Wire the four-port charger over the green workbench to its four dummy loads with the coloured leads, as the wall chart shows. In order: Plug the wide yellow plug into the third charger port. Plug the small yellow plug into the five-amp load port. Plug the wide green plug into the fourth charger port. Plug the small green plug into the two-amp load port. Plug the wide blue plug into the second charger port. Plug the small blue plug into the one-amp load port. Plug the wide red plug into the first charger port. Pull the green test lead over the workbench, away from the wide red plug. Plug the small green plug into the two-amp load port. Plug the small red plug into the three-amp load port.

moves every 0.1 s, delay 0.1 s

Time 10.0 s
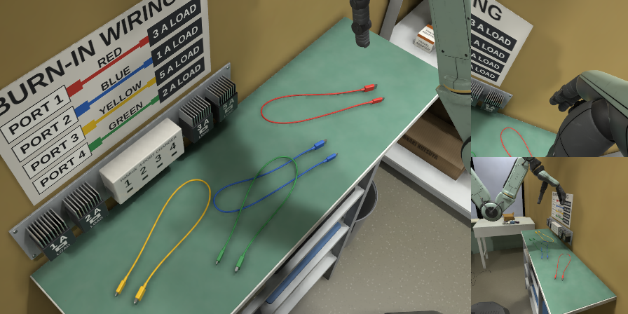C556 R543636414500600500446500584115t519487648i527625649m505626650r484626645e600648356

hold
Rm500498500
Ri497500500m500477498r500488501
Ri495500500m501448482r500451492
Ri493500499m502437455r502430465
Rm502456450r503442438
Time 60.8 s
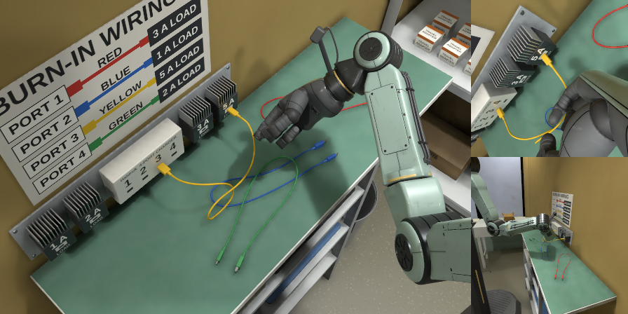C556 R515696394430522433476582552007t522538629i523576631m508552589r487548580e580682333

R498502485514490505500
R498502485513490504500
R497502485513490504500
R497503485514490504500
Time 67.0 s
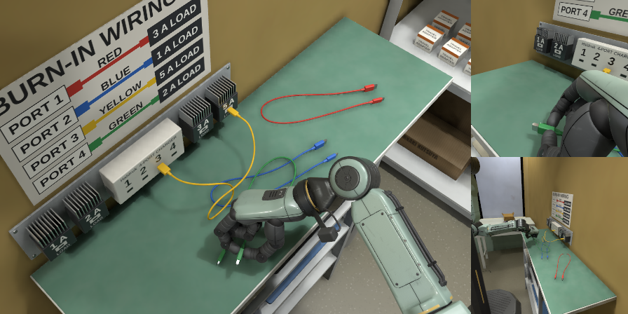C556 R506722348470588463408484537000t523543628i525568630m508553578r487550571e590690287

Rm500500502r500500501
hold
hold
hold
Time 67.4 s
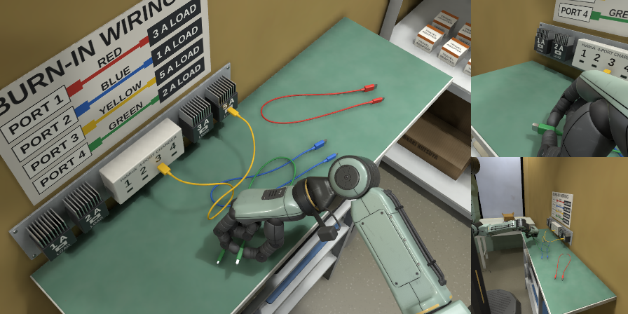C556 R506722348470588462408484536000t522543628i525568630m508553580r487550571e590690287

R500494501497501500500
R500489503495503499500t501505498i501496498
R499487505491506498500t501508497i501492497m500500499
R499488506487508498500t502509496i502491496m500500498r500501498
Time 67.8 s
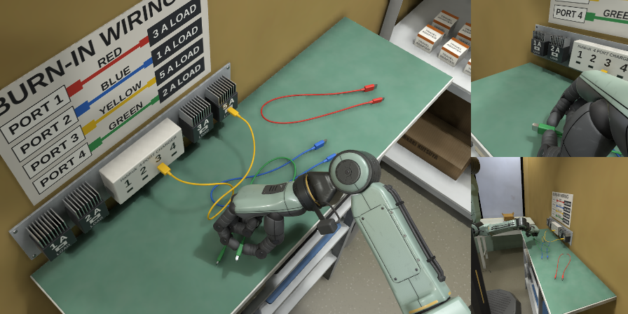C556 R506719349470586460409486539000t522544628i525567630m508553580r487550571e589690288

R498489506486509498500t502510495i502490495m500501497r500501497
R498491507486509497500i502491495m500501497
R499493507486509497500t501509495r500501498
R498494507486510497500
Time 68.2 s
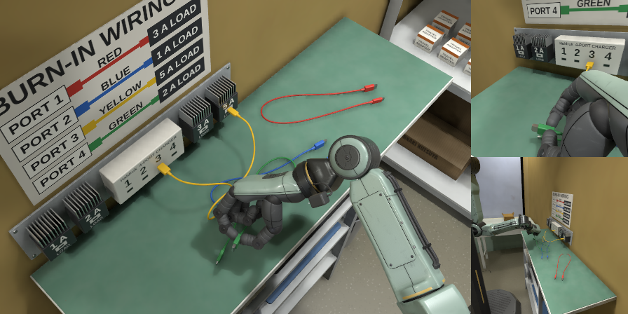C556 R505714351466576445416501554000t522544628i525567630m508554577r486551569e587690293

R498494506485510497500i501492496m500500499
R498494506485510497500t502510495i501491495
R498495507486510497500
R499496507486510496500t502509496i501492496
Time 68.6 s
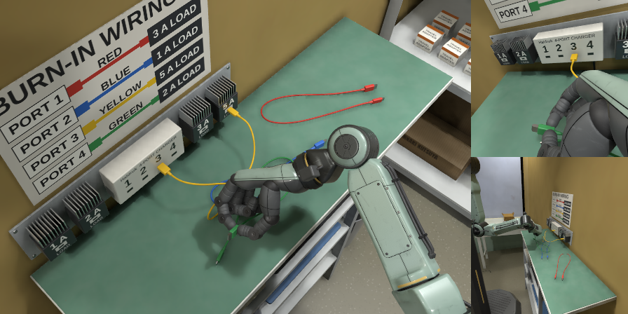C556 R503710354460564435426519564000t522544628i525567630m508554576r486552568e585690296

R499496507486510496500
R498495507486510496500
R497496507486510496500
R498497506486510496500
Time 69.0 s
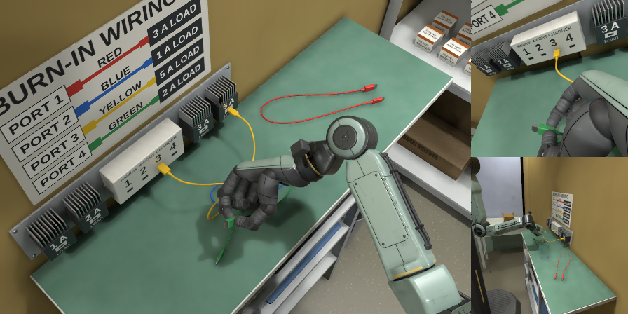C556 R502708357453552429438538569000t522544628i525567630m508554576r486552568e584690300

R498496506486510496500t502512494i502490494
R498496507486510496500t502510495i502491495
R498497507487510496500
R497497506487510496500t503512493i502489493
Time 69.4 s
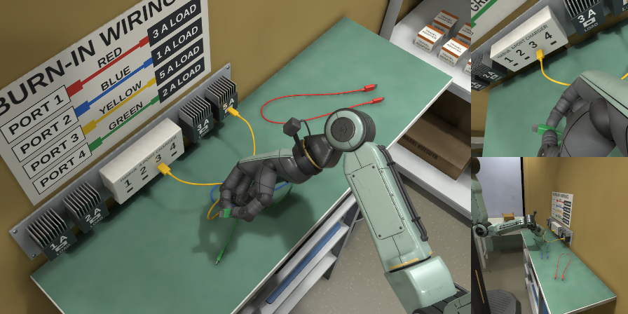C556 R501706360444539427452557567000t522544628i525567630m508554576r486552568e583689303

R497497507486511496500t502509495i501492495r500500499
R497497507486511495500t502510495i502491495
R498497507487510495500t502513494i502489494
R498498507487510495500t503515492i503487492
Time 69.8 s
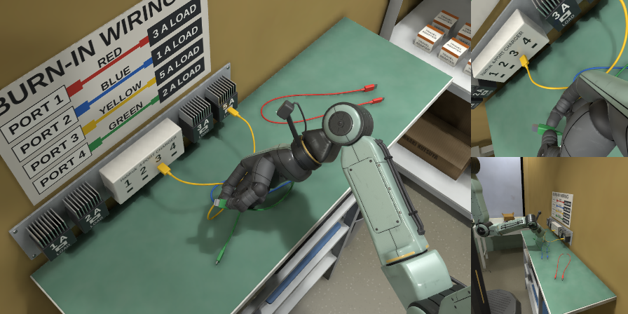C556 R499704363434528430467573560000t522544628i525567630m508554576r486552567e582689306

R497498507486511495500t503517491i503485491
R496498507487511495500t503514492i503487492
R497498507487510495500t503517491i503484490
R497498507487510495500t503519489i503482488
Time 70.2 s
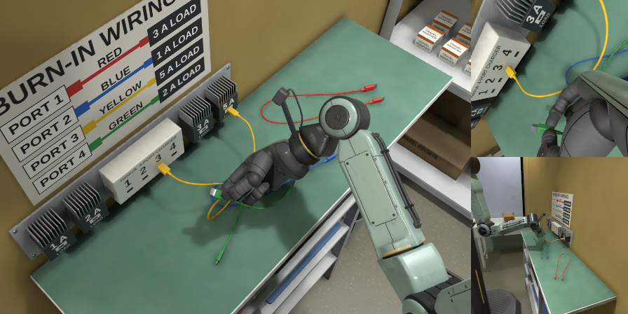C556 R498703366425519437483587547000t523545628i526567630m508554576r486552567e581689308

R496499507487511495500t503521488i503480487
R496499507487511495500
R496499508487511494500
R495499508487511494500
